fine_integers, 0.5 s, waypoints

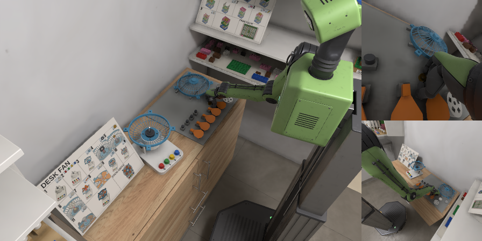R 465 -458 803, 0 0 -100, 73 -68 0, 18, tips 17 24 106, 17 70 107, 6 43 75, -10 40 66. Base. Camera 180 764 2041, 24 -62 -74, -93 -37 1
46458,-45800,80343,-28809,-12504,19,1774,1671,2402,10580,1723,7003,10694,640,4349,7464,-998,4002,6634,0,0,0

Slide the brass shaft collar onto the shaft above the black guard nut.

46434,-45799,80281,-28796,-12499,31,978,1762,2899,10643,1725,6282,10735,686,4348,7429,-999,3956,6589,2,0,2
